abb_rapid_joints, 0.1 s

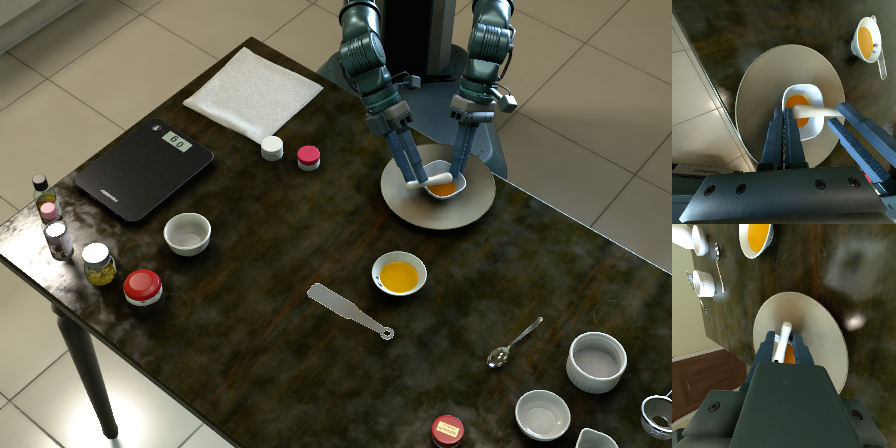R joints 4 69 83 28 -56 40, 740 -121 804, 58 35 -73, -57 -47 -68, 26. L joints -15 77 86 7 -57 -135, 713 -38 781, 50 -25 -83, 40 -78 47, 2. Torso joints 490. Camera 1956 -385 2186, -63 6 -78, 10 100 0
T_ROB_R: MoveAbsJ [3.6,69.3,82.7,27.9,-55.9,40.3], vmax, fine, tool0;
T_ROB_R: g_MoveTo 26.2;
T_ROB_L: MoveAbsJ [-15.3,77.3,86.5,7.5,-56.9,-135.0], vmax, fine, tool0;
T_ROB_L: g_MoveTo 1.6;
Set_torso [489.6];

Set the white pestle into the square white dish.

T_ROB_R: MoveAbsJ [4.0,67.0,80.4,29.0,-55.5,39.5], vmax, fine, tool0;
T_ROB_L: MoveAbsJ [-15.4,78.2,87.4,7.2,-57.2,-134.9], vmax, fine, tool0;
T_ROB_L: g_MoveTo 0.0;
